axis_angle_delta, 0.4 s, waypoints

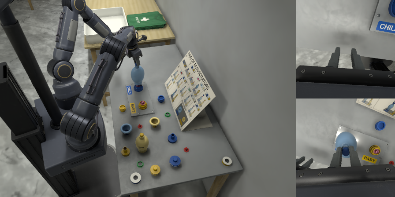R 497 212 950, 20 3 -98, 17 -99 0, 18. L 401 381 832, 0 0 -100, -18 -98 0, 27. Base. Camera 94 -796 1749, 30 63 -72, 90 -44 -1

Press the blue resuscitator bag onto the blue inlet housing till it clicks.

right position: 0.0 0.0 -0.3; gripper: 1.6
left position: 0.0 0.0 0.0; rotation: 0.57 -0.81 -0.15 0.1
base: 0.0 0.0 0.0
